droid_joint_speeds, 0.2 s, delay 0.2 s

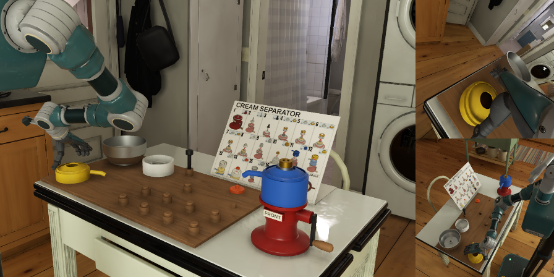R joints 48 -1 -102 91 10 -79 86, 368 220 832, -1 -1 -100, 95 32 -1, 96, tips 15 -36 106, 21 129 107, 4 130 108, -13 131 104, -31 125 83. Torso joints 815. Camera -517 -962 1329, 80 53 -27, 56 -83 2

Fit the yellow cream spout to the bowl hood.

[-0.14, -0.03, -0.07, -0.24, -0.14, 0.20, 0.04, 0.00, 0.000, 0.000, 0.000, 0.000, 0.000, 0.000, 0.000, 0.000, 0.000, 0.000, 0.000, 0.000, 0.000, 0.000, 0.000, 0.000]
